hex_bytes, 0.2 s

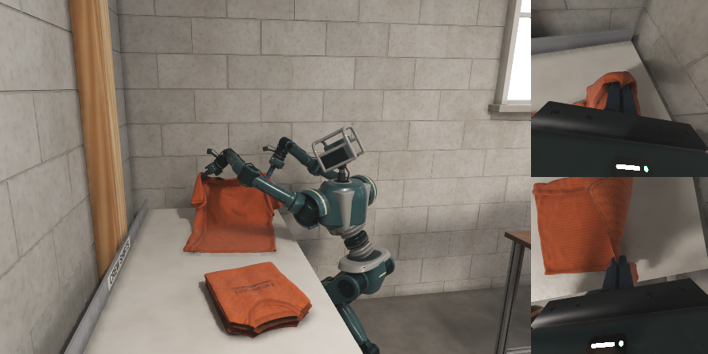R 11 474 1980, -48 88 -8, -13 1 99, 3. L -338 470 1984, -74 61 28, 35 -1 94, 3. Base. Camera 1527, 0 23 97, 100 0 0

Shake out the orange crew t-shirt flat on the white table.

7748038F8800800800FEE71D7FF8A8800800800FEE800800800
